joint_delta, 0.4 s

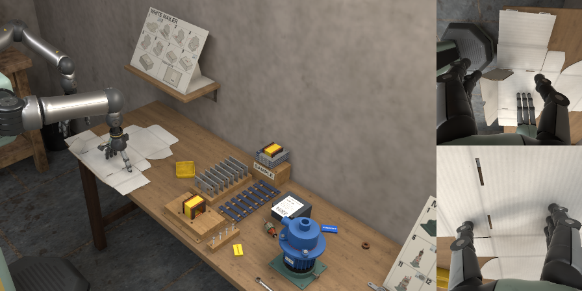R joints 85 16 -121 81 -58 0 67, 536 -99 817, 0 0 -100, 0 100 0, 126, tips 0 -76 145, 23 74 146, 0 74 147, -23 74 146. L joints 98 29 -116 109 -67 -1 -14, 469 136 930, 0 1 -100, 100 -5 0, 97, tips 0 57 148, 23 -72 146, 0 -58 149, -23 -73 146. Torso joints 807. Base. Camera -365 -1658 2160, 57 58 -58, 72 -69 2

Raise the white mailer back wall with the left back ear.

R493493494490501500497500t500500500i500501500m500500500r500498501 L500499500498500501499529t500520497i500470483m500484497r500473485 B500500500
